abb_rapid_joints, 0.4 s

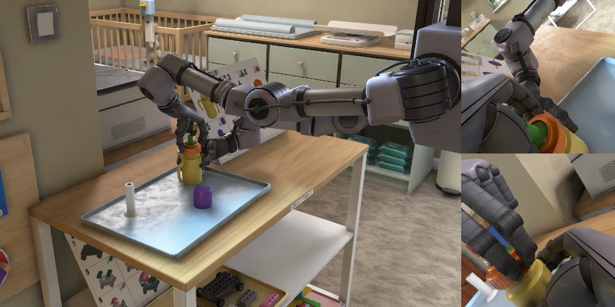R joints 49 -20 38 61 -51 0, 659 182 63, -23 93 -28, 97 24 0, 53, tips 16 13 124, 24 82 125, 5 81 125, -14 80 122, -34 77 110. L joints 71 1 33 39 -108 -90, 658 184 118, 0 0 -100, 19 98 0, 50, tips 16 -13 124, 23 -78 125, 5 -79 125, -12 -43 56, -28 -40 51. Torso joints 402. Base. Camera -207 1194 631, 54 -75 -38, -81 -59 1
T_ROB_R: MoveAbsJ [49.2,-20.4,38.2,60.7,-50.8,-0.1], vmax, fine, tool0;
T_ROB_R: g_MoveTo 53.1;
T_ROB_R: Set_thumb [15.5,13.4,124.2];
T_ROB_R: Set_index [23.6,81.7,125.4];
T_ROB_R: Set_middle [5.0,81.2,125.2];
T_ROB_R: Set_ring [-13.8,80.4,121.8];
T_ROB_R: Set_little [-34.2,76.6,109.8];
T_ROB_L: MoveAbsJ [71.2,1.2,33.1,39.0,-108.4,-90.4], vmax, fine, tool0;
T_ROB_L: g_MoveTo 50.0;
T_ROB_L: Set_thumb [15.6,-13.3,124.5];
T_ROB_L: Set_index [23.3,-78.0,125.3];
T_ROB_L: Set_middle [5.0,-78.6,125.5];
T_ROB_L: Set_ring [-11.8,-43.4,55.5];
T_ROB_L: Set_little [-27.7,-40.1,50.6];
Set_torso [402.3];
Set_base [0.0,0.0,0.0];

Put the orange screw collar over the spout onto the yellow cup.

T_ROB_R: MoveAbsJ [49.3,-20.3,38.0,60.9,-50.9,-0.3], vmax, fine, tool0;
T_ROB_R: g_MoveTo 37.1;
T_ROB_R: Set_thumb [16.4,37.6,119.6];
T_ROB_R: Set_index [23.1,70.3,124.5];
T_ROB_R: Set_middle [5.0,73.1,124.0];
T_ROB_R: Set_ring [-13.8,77.3,121.2];
T_ROB_R: Set_little [-34.4,76.4,109.8];
T_ROB_L: MoveAbsJ [72.0,1.1,31.5,38.6,-108.4,-91.3], vmax, fine, tool0;
T_ROB_L: g_MoveTo 36.0;
T_ROB_L: Set_thumb [15.5,-20.1,123.3];
T_ROB_L: Set_index [23.3,-74.1,124.8];
T_ROB_L: Set_middle [5.0,-75.0,124.2];
T_ROB_L: Set_ring [-11.6,-42.8,55.6];
T_ROB_L: Set_little [-27.5,-40.0,50.7];
